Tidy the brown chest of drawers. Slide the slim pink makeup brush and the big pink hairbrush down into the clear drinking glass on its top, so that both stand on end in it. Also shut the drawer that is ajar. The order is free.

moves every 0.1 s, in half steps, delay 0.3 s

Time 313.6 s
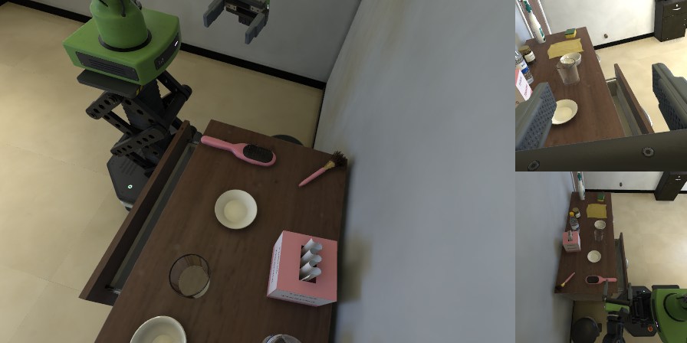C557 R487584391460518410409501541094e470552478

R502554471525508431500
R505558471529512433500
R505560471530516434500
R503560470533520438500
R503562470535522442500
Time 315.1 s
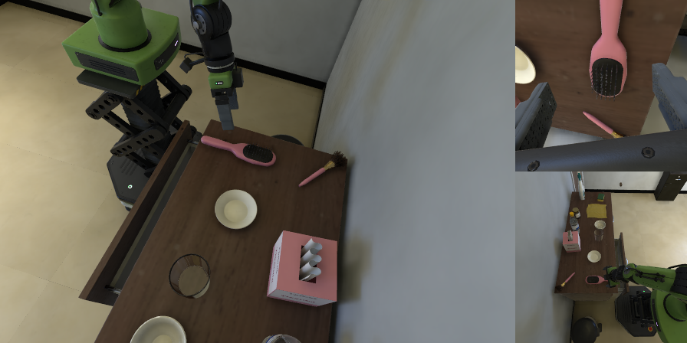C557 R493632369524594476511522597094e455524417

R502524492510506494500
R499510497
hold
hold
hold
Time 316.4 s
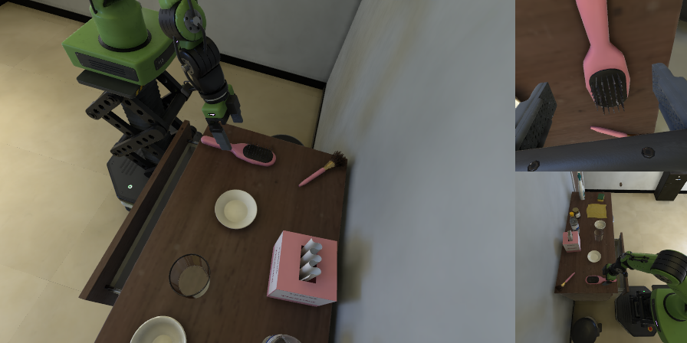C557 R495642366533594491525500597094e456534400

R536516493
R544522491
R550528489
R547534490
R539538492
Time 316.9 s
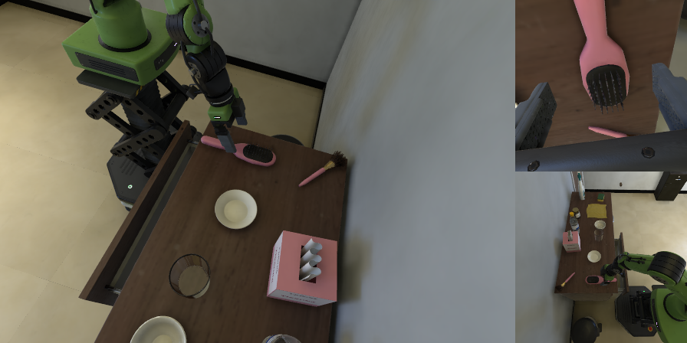C557 R499645365533594492525500597094e458537400

R529536493501502498500
R519532495
R509526496
R505516499
R503508499
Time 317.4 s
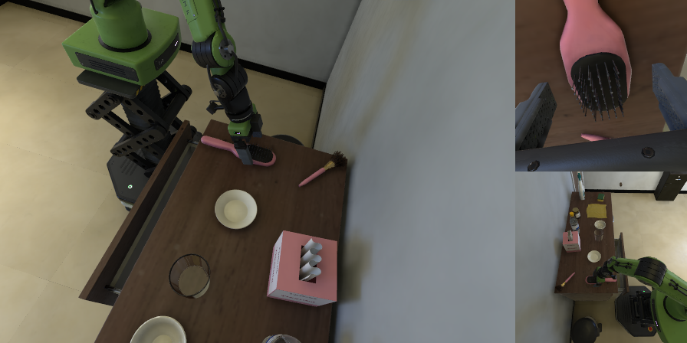C557 R511654363533594492525499597094e465548397

R500502500
hold
hold
R499498502500500500460
R499498502500500500460
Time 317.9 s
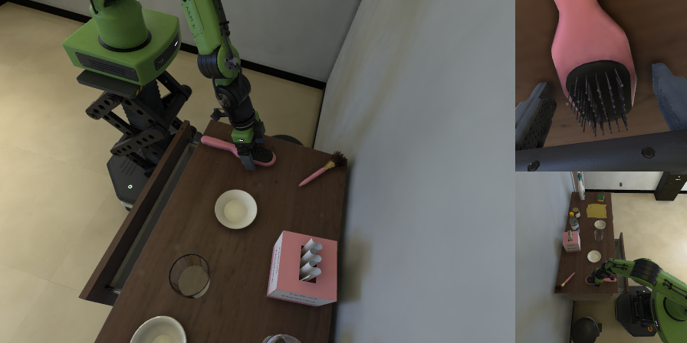C557 R513659362533594492525499597094e467552395

R499498502500500500460
hold
R498496499500500500460
R498496499500500500460
R498496499498500499490
R497498501498500499490
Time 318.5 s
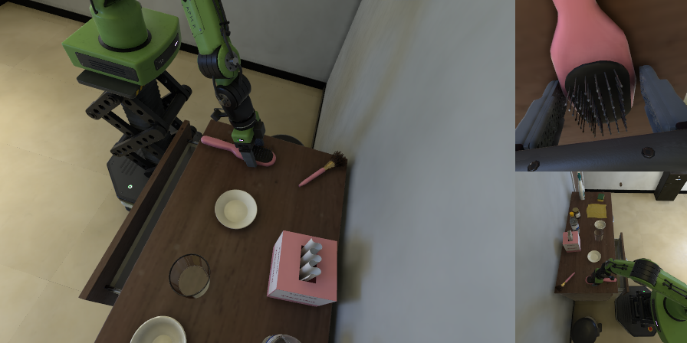C557 R513659362533594492525499597068e467553396

R499498502500500500490
hold
hold
hold
hold
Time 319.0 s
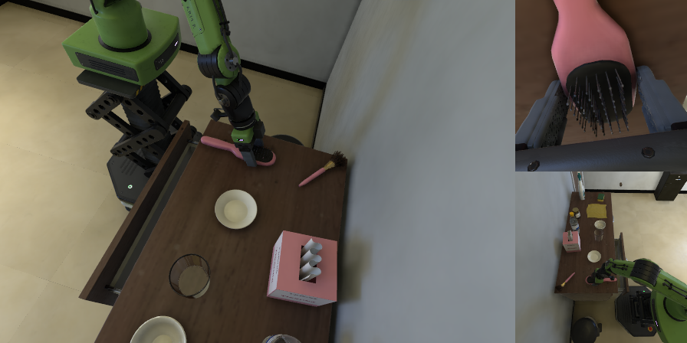C557 R513659362533594491525500597067e467552396

R497484501
R496470500
R495450497498500499500
R493436492497502498500
R492418482492504493500
R490406469488506489500
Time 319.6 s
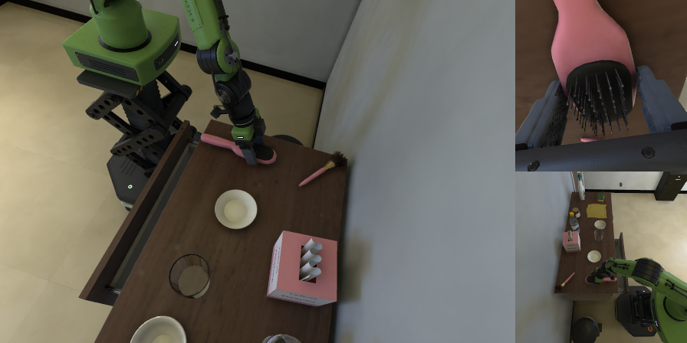C557 R513655362533594491526500597067e466550396

R490400453482508483500
R489400439477510480500
R487400426474512476500
R485404420473512475500
R483412412472514473500
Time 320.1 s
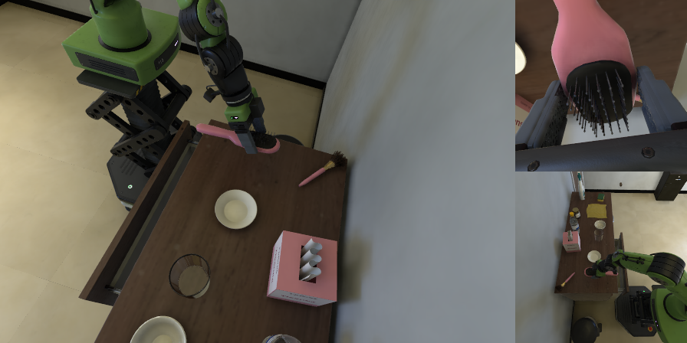C557 R511632353542588479531508595067e458536400

R482416407470514472500
R480422401470512472500
R478428398470512472500
R475438394471514470500
R473444390469514469500
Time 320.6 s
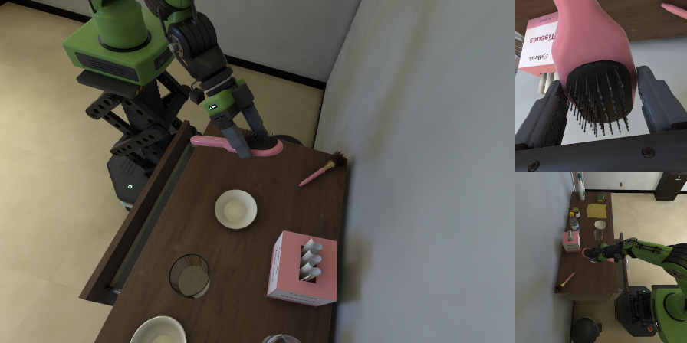C557 R507609330557567453546522586067e449528401

R474450388468512468500
R473456386467512465500
R472468387464512461500
R471480389464512461500
R471494401467512465500
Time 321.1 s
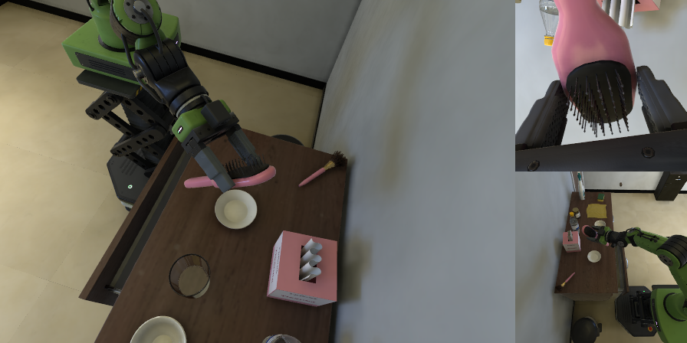C557 R501594301565534432562529573067e444533389

R476502417471510470500
R482510439480506479500
R484512459487504486500
R492506482
hold
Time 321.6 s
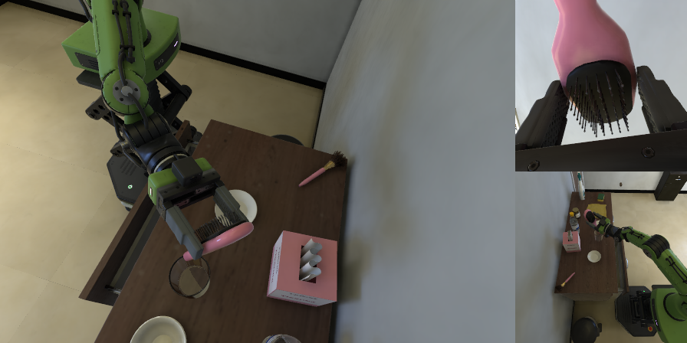C557 R495591274562493422577526558067e441557371

hold
hold
hold
hold
hold
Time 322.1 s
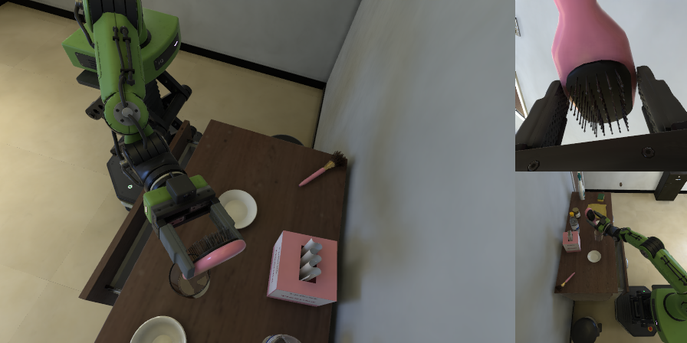C557 R493593270560488421579525556067e440566367

R500496504
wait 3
R499506502499500502500
R499518502
R498530503500500504500
R498538503502500508500
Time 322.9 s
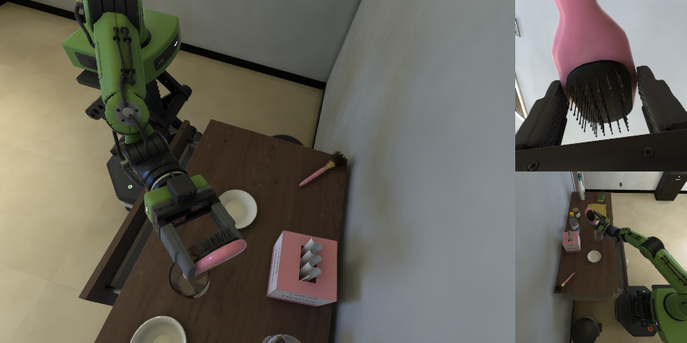C557 R494593270560488421579525556067e440566367

R498548503502500508500
R499552502502500508500
R499550502501500510500
R501546503501500510500
R500540504501502507500
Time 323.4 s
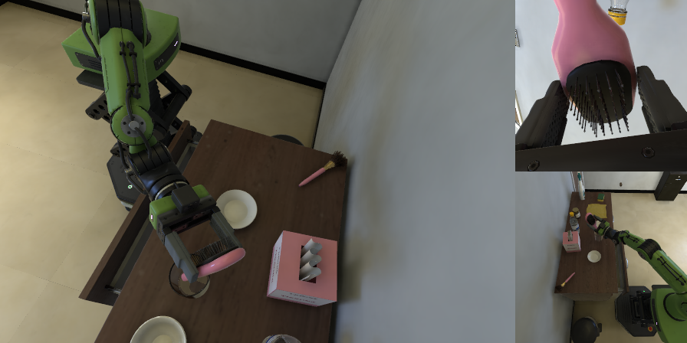C557 R493604270561492421577529557067e440571367

R498536503500502504500
R498526503500502504500
R497518501
R499512502
R498508503
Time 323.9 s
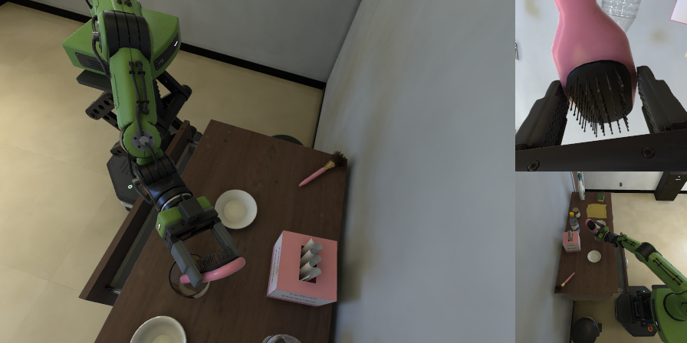C557 R494616270561497420576534556067e441579366

R498500503
hold
hold
hold
R499498502500500500521
hold
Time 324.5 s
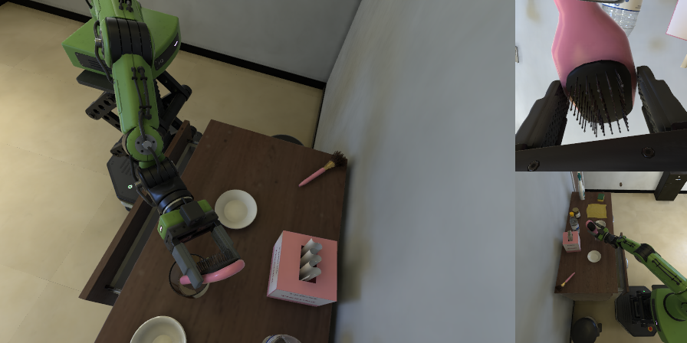C557 R494619270560498420575534556067e442582366

hold
hold
hold
hold
hold
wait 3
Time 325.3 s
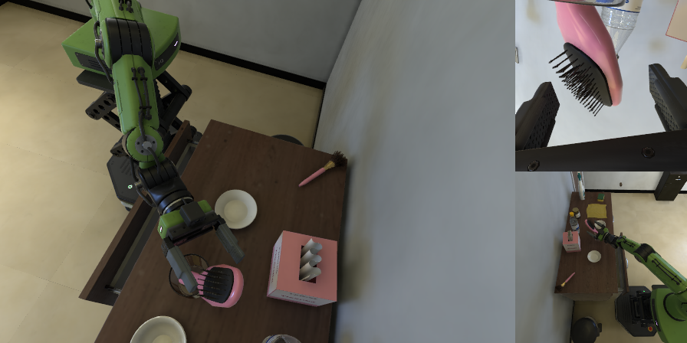C557 R494619270560498420575534556088e442582366

R496494502
hold
hold
hold
R494496510
R489494519
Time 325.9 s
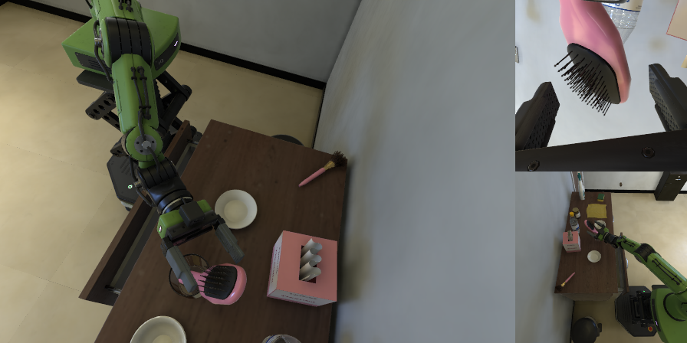C557 R493619270560498420575534556088e441582366

R479492532
R472490541501498498500
R471488550508498493500
R477490553520496486500
R491492552533494478500
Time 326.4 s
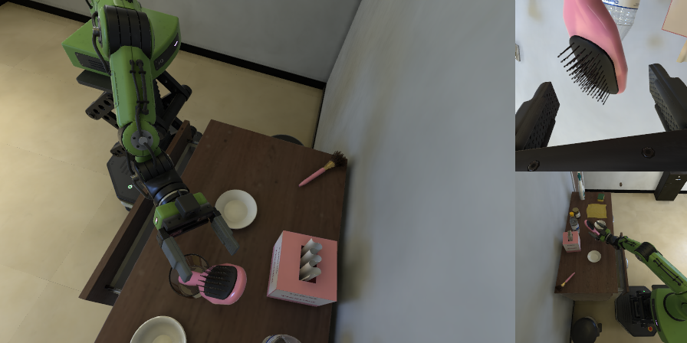C557 R490618274560498420575534556088e442577366

R504494550545492470500
R517498551554492466500
R525500549559494465500
R533502551565496463500e490456513
R541502553566498464500
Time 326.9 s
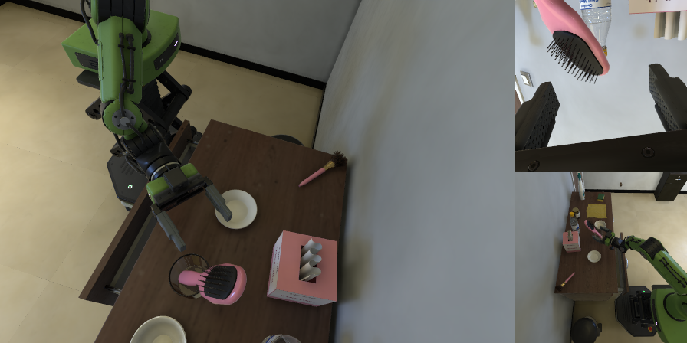C557 R488617288564508424576503565088e442564369

R545504555565500466500
R545506555566504469500
R546510556567508471500
R551510559567510471500
R553510560567512476500
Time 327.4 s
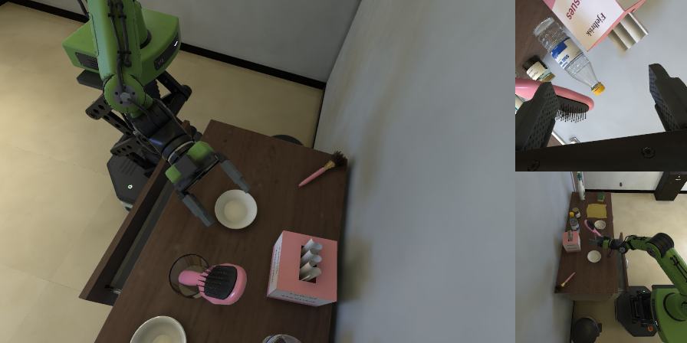C557 R498619301571528435567444549088e440553372

R553514560567514479500
R554514558567518479500
R555516557568520481500
R555516557567522483500
R555518557567524487500
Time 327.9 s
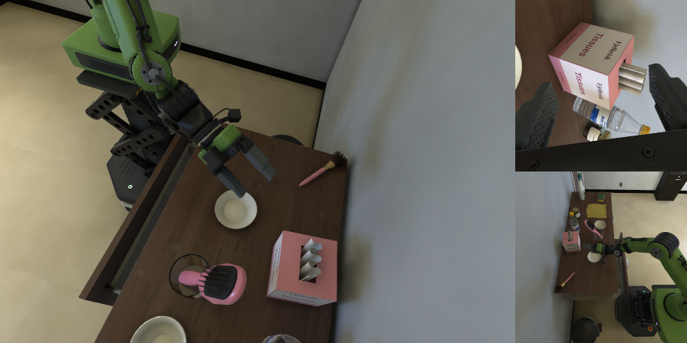C557 R512623317573547451552415495088e441546377

R553518556568528490500
R552518555567530492500
R549520551566532494500
R550522549565532495500
R548522548563534499500
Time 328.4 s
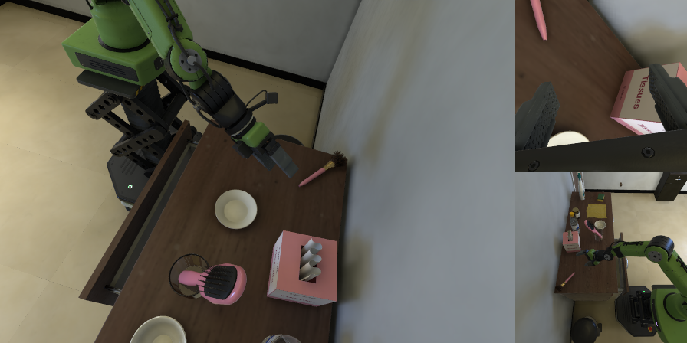C557 R527628331571564470533432435088e445548379

R543522545561534502500
R541522542551530504500
R539522536542524503500
R533520530529518502500
R524516523515510502500
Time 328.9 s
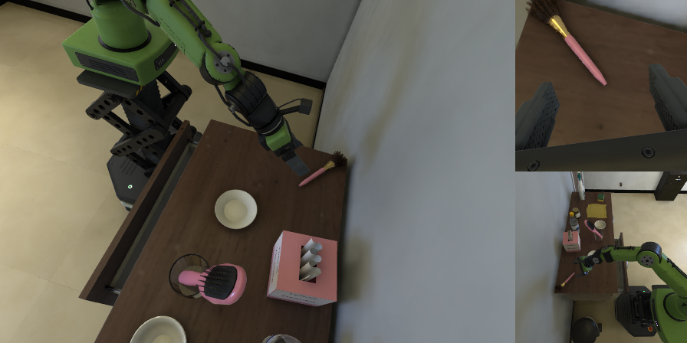C557 R540635344565575490506481402088e452556378

R513508514506504501500
hold
hold
hold
R498496499
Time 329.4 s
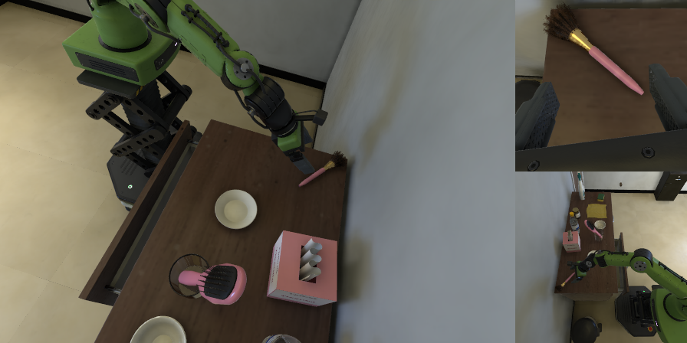C557 R547640350562578497495500400088e458565379

R500498500
R503510499
R507522499
R514536496499500497500
R518548496
R520552497
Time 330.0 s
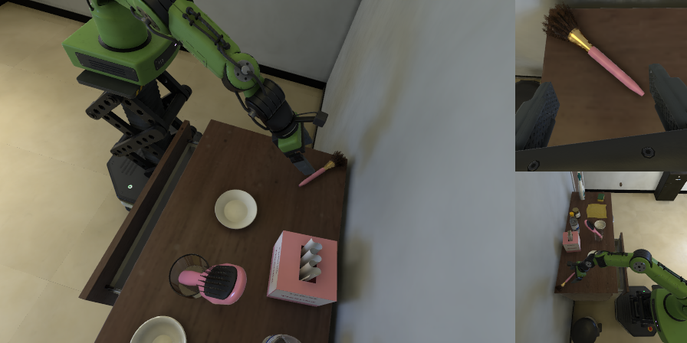C557 R547641350562578497495500400088e459566379

R517546498
R512536500
R509526505498502499490
R503518511
R497510517500500500474
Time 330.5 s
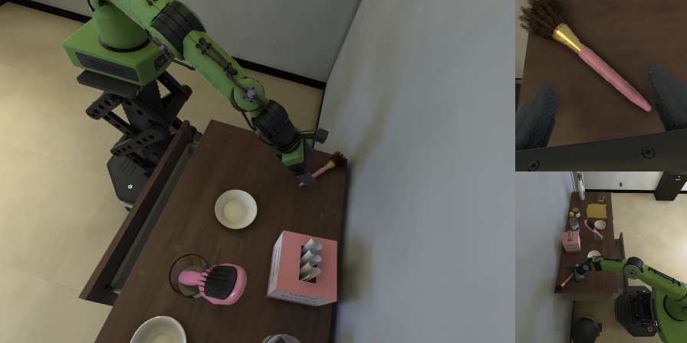C557 R552654349563578497495500400088e463580381

R492504523
R487500527500500500474
R484496532
R484498532500500500494
R485498531
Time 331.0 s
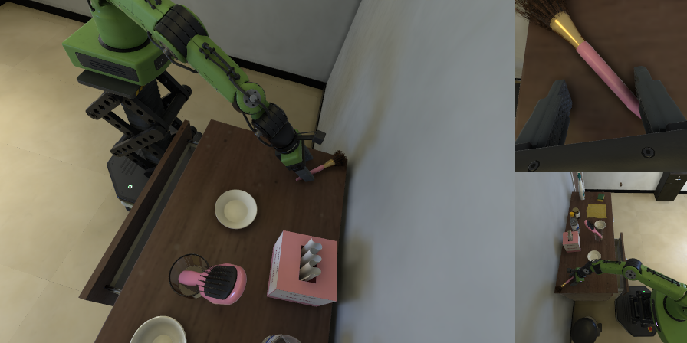C557 R552658353563577497495500400056e464583382

R488498530
R490498522
R491498516
R495498509
hold
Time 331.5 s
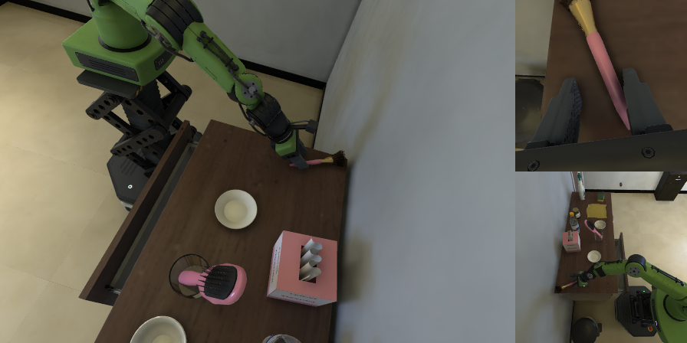C557 R549658361563577496495499400043e462574381

hold
R497498501500500500460
R497498501500500500460
R497496501500500500460
hold
R499496502500500500471
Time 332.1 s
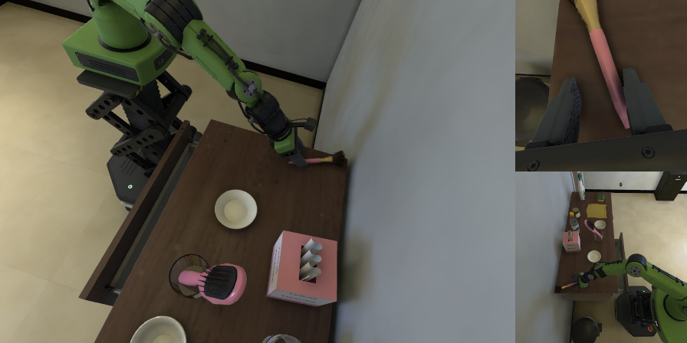C557 R548658362563578496495500400043e462573381

hold
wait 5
R498498499
hold
hold
hold
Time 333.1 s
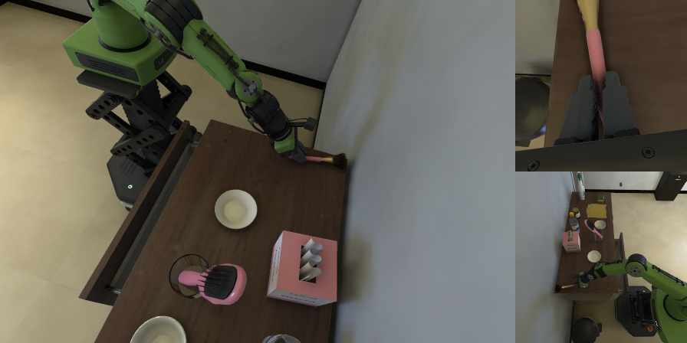C557 R548658362563578496495500400012e462573381

R492492502500502500500
R484484504500504500500e496478500
R470478508501508498500e488460500
R454478513501514498500e479446500
R435482518500522500500e474444497
R422488520499528502500
